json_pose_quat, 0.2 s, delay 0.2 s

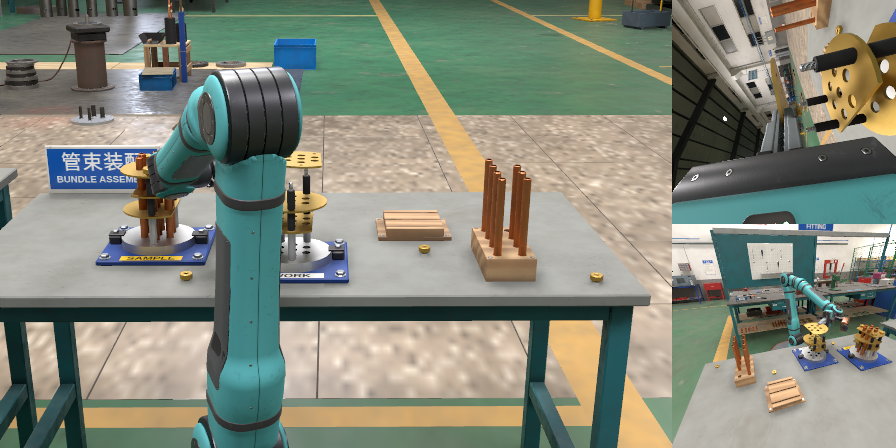R 500 -196 225, 21 -98 -4, -2 4 -100, 4. Base. Camera -1176 277 680, 89 -32 -32, -34 -94 0
{"arm": {"position": [0.500, -0.196, 0.225], "rotation": [0.071, -0.081, 0.717, -0.688], "gripper": 0.004}, "base": [0.000, 0.000, 0.000]}

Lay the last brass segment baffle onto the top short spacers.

{"arm": {"position": [0.490, -0.170, 0.209], "rotation": [0.066, -0.068, 0.707, -0.701], "gripper": 0.000}}
